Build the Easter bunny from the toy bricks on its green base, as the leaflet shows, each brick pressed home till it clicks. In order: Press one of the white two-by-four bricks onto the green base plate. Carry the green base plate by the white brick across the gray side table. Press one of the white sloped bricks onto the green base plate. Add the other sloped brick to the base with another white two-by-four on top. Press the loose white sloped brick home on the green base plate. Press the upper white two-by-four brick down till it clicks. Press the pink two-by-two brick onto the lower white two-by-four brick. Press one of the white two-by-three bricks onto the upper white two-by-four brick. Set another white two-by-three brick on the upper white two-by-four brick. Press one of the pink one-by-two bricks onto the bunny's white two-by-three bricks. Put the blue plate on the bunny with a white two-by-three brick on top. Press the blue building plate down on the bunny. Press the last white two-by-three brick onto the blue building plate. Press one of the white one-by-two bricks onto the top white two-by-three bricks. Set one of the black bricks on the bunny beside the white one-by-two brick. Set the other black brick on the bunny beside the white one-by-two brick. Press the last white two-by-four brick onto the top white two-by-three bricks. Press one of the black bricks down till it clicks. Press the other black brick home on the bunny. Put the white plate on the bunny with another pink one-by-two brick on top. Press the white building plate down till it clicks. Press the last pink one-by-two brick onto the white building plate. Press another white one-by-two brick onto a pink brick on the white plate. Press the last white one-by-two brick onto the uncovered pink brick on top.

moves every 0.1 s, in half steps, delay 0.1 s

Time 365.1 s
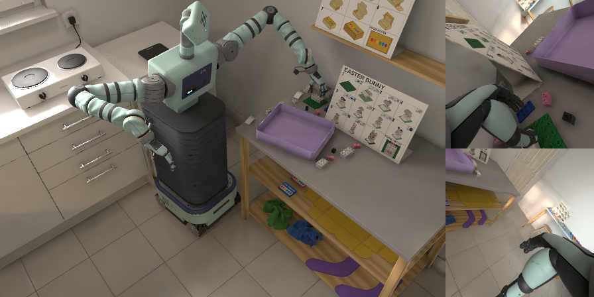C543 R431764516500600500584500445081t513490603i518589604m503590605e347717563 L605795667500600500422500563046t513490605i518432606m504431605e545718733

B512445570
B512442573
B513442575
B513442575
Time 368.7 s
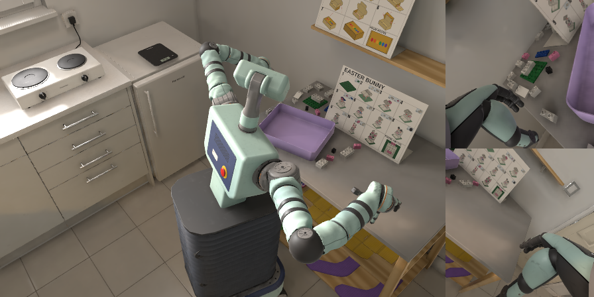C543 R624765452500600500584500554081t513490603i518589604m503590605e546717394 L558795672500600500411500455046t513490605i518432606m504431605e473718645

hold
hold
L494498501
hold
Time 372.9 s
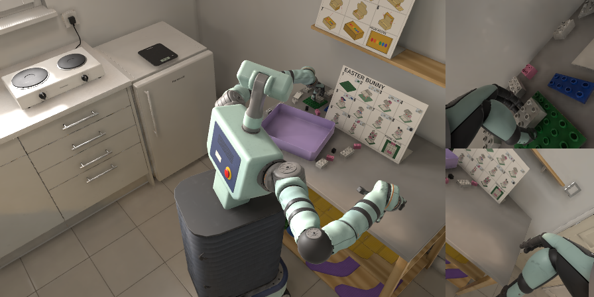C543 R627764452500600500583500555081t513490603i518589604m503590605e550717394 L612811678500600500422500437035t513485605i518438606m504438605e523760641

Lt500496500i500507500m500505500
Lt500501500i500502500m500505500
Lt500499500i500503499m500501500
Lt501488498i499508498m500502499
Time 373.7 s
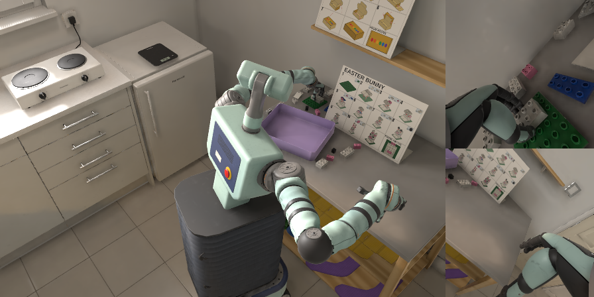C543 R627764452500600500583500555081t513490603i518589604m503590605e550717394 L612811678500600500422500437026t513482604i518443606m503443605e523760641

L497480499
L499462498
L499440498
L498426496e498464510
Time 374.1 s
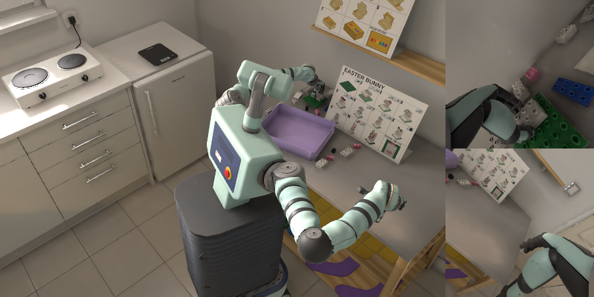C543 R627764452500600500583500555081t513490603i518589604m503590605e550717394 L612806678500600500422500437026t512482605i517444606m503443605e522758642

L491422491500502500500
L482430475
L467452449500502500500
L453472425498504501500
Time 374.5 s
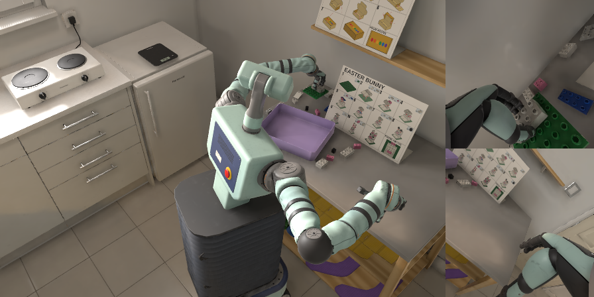C543 R627764452500600500583500555081t513490603i518589604m503590605e550718394 L609791674501600501422501438026t512482605i517444606m503443605e519750645

L443486407498506501500
L443494399498506501500
L456498393496506502500
L474498388496506502500
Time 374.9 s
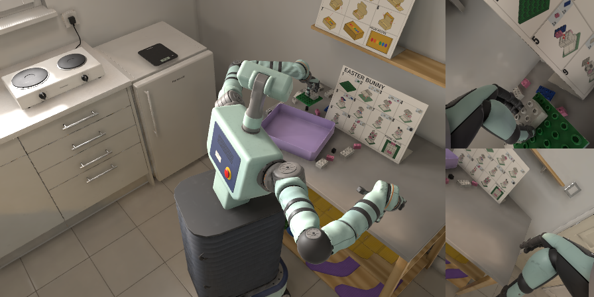C543 R627764452500600500583500555081t513490603i518589604m503590605e550718394 L598788653501600501419501441026t513482605i517444606m503443605e505746649

L499498385499506503500
L517498381499506503500
L525498380498506501500
L526496382498506501500
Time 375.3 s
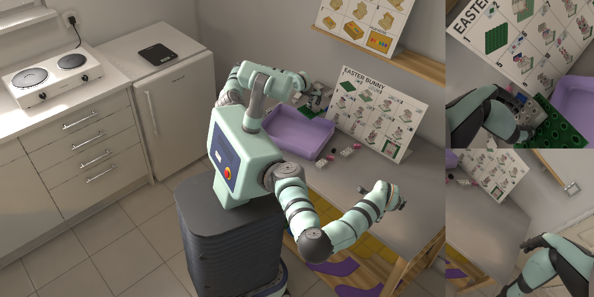C543 R627764452500600500583500555081t513490603i518589604m503590605e550717394 L598788628500600501417500444026t513482605i517444606m503443605e509747648

L526496382498506501500
L526496382497506499500
L527494383499506498500
L527496383500506500500
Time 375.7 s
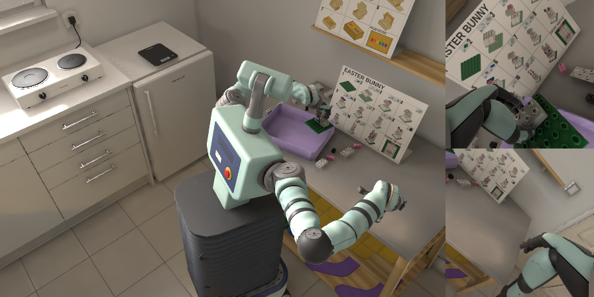C543 R627764452500600500583500555081t513490603i518589604m503590605e550718394 L603788601500600500414500448026t513482605i517444606m503443605e527751642

L527496383498508501500
L527496383498508501500
L527496383500506500500
L524494382499506498500
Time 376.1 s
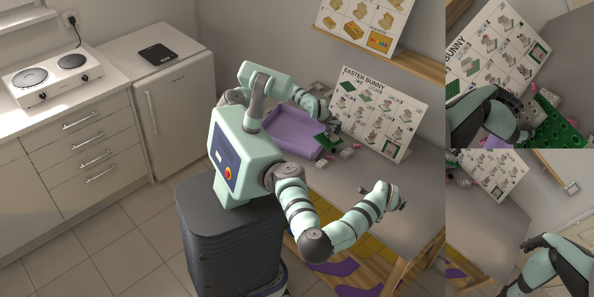C543 R627764452500600500583500555081t513490603i518589604m503590605e550718394 L609788574499600500412500453026t513482605i517444606m503443605e547751629

L524494382497506499500
L524496387497506499500
L524500391499506498500e551502407
L521506404e539510413
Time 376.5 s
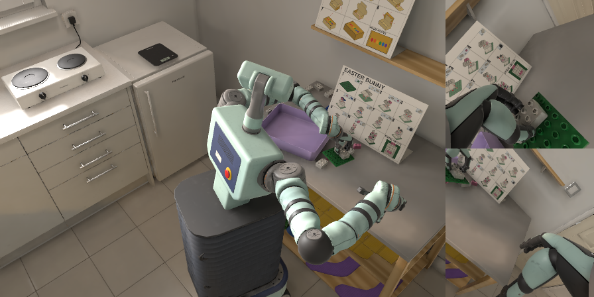C543 R627764452500600500583500555081t513490603i518589604m503590605e550717394 L615788548500600500410500456026t513482605i517444606m503443605e563749609

L514520431497504499500
L506534462t502472490i500519493
L499548485
L497554499
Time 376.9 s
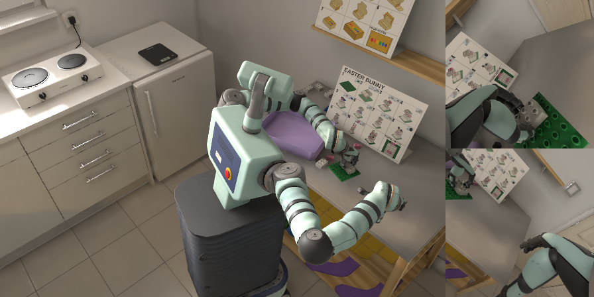C543 R627764452500600500583500555081t513490603i518589604m503590605e550717394 L618794534499600500409499458026t512482605i518444606m503443605e568752595

L499552503
L498546501
L496532500
L496516502
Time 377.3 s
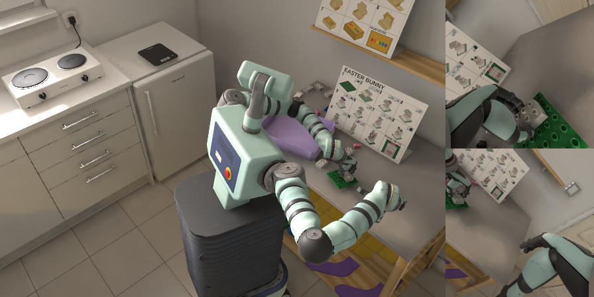C543 R627764452500600500583500555081t513490603i518589604m503590605e550717394 L618806534500600499409499458026t512482604i519444606m503443605e566760594

hold
L498498501502500499500
L498498501
hold
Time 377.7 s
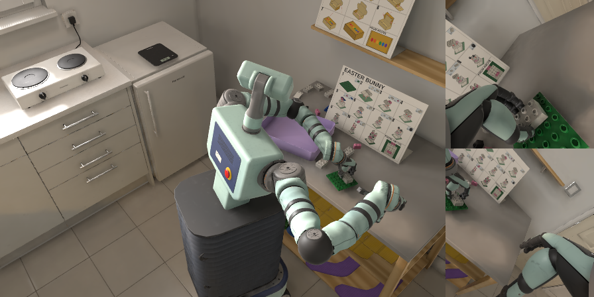C543 R627764452500600500583500555081t513490603i518589604m503590605e550717394 L618808534500600500409500458026t512482604i519444606m503443605e566762593

hold
Lt504472490
L496500502498500496500
L496508502497498493500
L496514502494496492500
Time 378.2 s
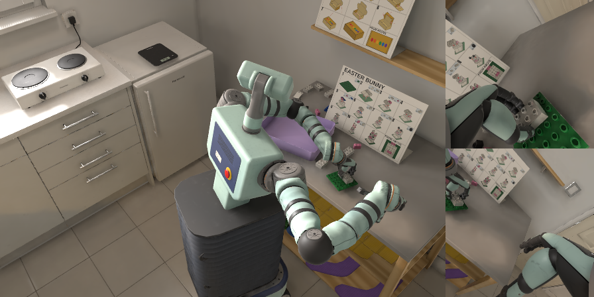C543 R627764452500600500583500555081t513490603i518589604m503590605e550717394 L618808534501600500409501458026t512482604i519444606m503443605e565762594

L496512502
L496506502499500498500
hold
hold
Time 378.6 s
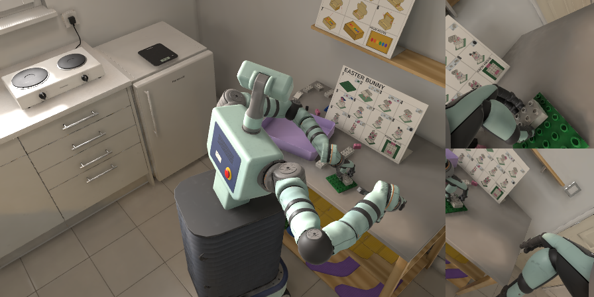C543 R627764452500600500583500555081t513490603i518589604m503590605e550717394 L618811535505600497410503457026t512482604i519444606m503443605e564765595

L498498501
hold
Lt502485497i499510498m500505499
Lt500500501i500501500m500501500
Lt500501500i500499500m500499500
Lt500501500i500499500m500498500
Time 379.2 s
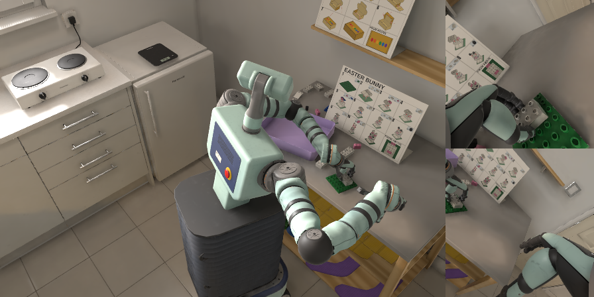C543 R627764452500600500583500555081t513490603i518589604m503590605e550717394 L618811534505600497410503457028t512483605i519443606m503442606e564765595

L498490501t500501499i500498499m500498499
L498478501t500502499i500497499m500497499
L495460503t501506500i500491500m500492500
L491440504499504498500t501510500i500487500m500487500
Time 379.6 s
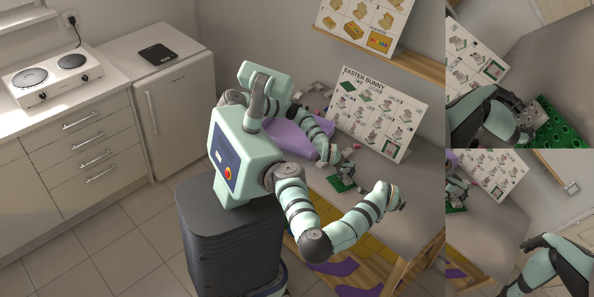C543 R627764452500600500583500555081t513490603i518589604m503590605e550717394 L618809535505600497410503457032t512485604i519441605m503440605e564764595

L480440518500514500500i499489500
L461452538501526502500t500505500
L440470559501542502500t500501500
L424486578502554504500
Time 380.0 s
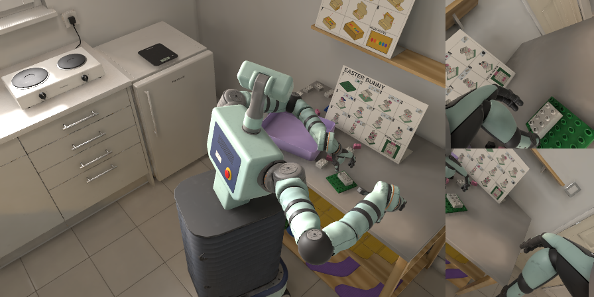C543 R627764452500600500583500555081t513490603i518589604m503590605e550717394 L613798539505600497406503467054t513494604i518428605m503428605e563759603

L413494588504560503500
L410498587504562503500
L410498587502564504500
L410498587504564503500
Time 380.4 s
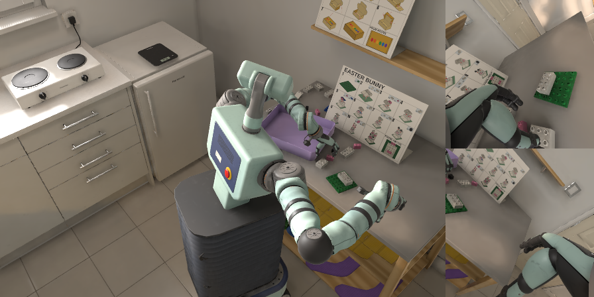C543 R627764452500600500583500555081t513490603i518589604m503590605e550717394 L596796557502600497401503511054t513494604i518427605m503427605e543759630

L410500587504564503500
L411500588502564504500
L411498588501556502500
L413496588500542500500
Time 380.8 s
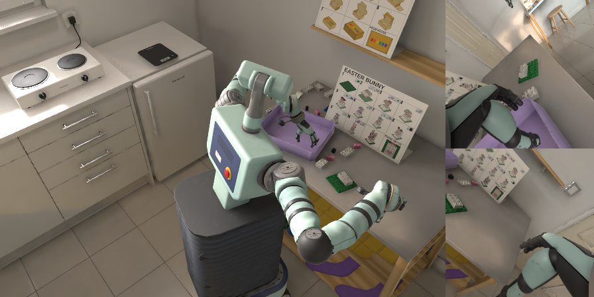C543 R627764452500600500583500555081t513490603i518589604m503590605e550717394 L577796577500600499418500557054t513494604i518427605m503427605e511748648

L413496588501526502500
L413498588501512502500
L413498588
L411498588501502502500
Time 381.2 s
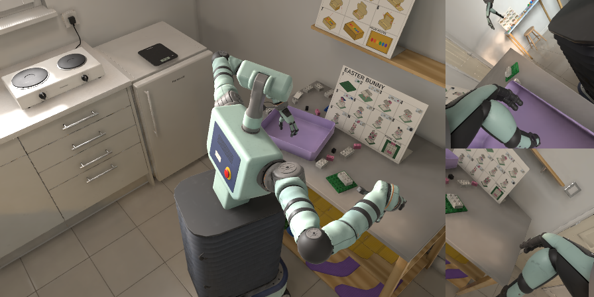C543 R627764452500600500583500555081t513490603i518589604m503590605e550717394 L558796597501600500432501574054t513494604i518427605m503427605e483729648

L411498588
L411498588
L412498590e455454457
L410498591e451484466
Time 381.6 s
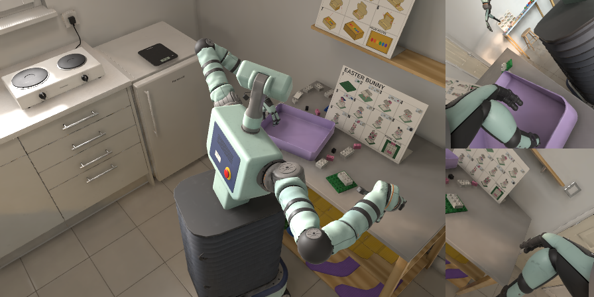C543 R627764452500600500583500555081t513490603i518589604m503590605e550717394 L540796616500600500433500574054t513494604i518427605m503427605e468708637

L416504584e450508475
L427512570e458524487
L448524549e475528499
L471538527e499524512
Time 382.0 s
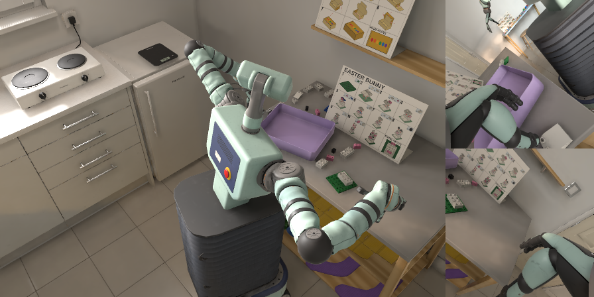C543 R627764452500600500583500555081t513490603i518589604m503590605e551717394 L523797635501600500433501574054t513494604i518427605m503427605e457708631

L487540510
L495528503
L496514500
L497504499
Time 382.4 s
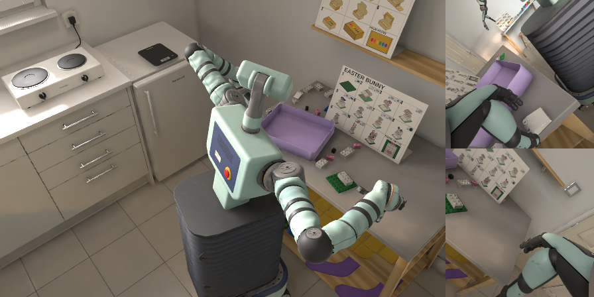C543 R627764453500600500583500555081t513490603i518589604m503590605e551717394 L519805638500600500433500574054t513494604i518427605m503427605e458712634

hold
hold
hold
hold
hold
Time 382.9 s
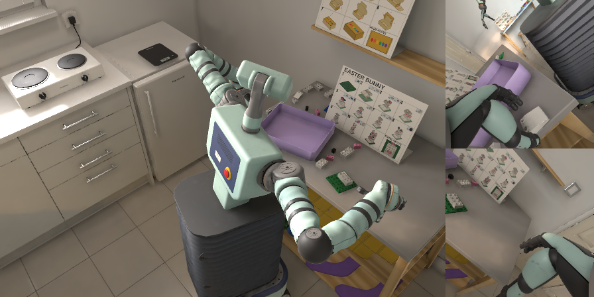C543 R627764453500600500583500555081t513490603i518589604m503590605e551717394 L519806639500600500433500574054t513494604i518427605m503427605e459712634

L500498500
hold
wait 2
L501502497t500494500i500505500m500505500
L503508496
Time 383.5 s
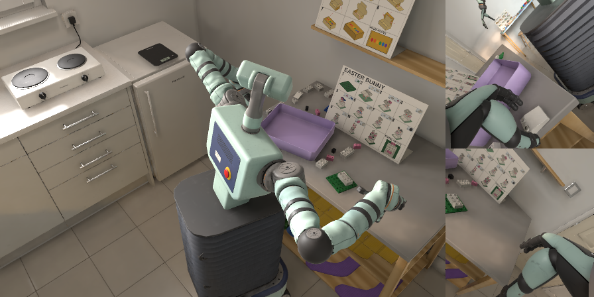C543 R627764453500600500583500555081t513490603i518589604m503590605e551717394 L519806639500600500433500574054t513494604i518427605m503427605e459712634

L503520496i500505500m500505500
L501528497t500496500i500505500m500505500
L501524497t500496500i500505500m500505500
L499516498t500496500i500505500m500505500
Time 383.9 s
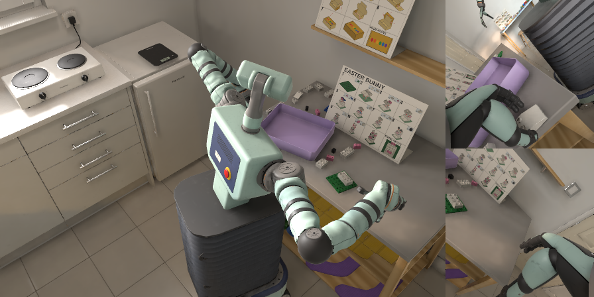C543 R627764452500600500583500555081t513490603i518589604m503590605e551717394 L520811638500600500433500574043t513488604i518433605m503433605e462714637

L497506499t500496500i500505500m500505500
Lt500496500i500505500m500505500
Lt500496500i500505500m500505500
Lt500496500i500505500m500504500
